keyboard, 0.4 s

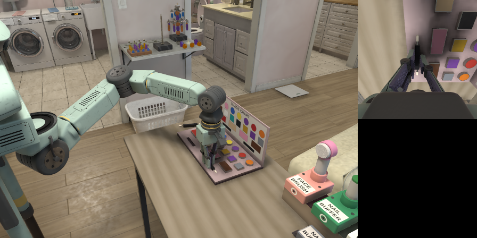R 90 616 724, 0 100 0, 92 0 39, 11. Base. Camera 1492, -2 52 85, 100 3 0

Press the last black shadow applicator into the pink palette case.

> r2 z14
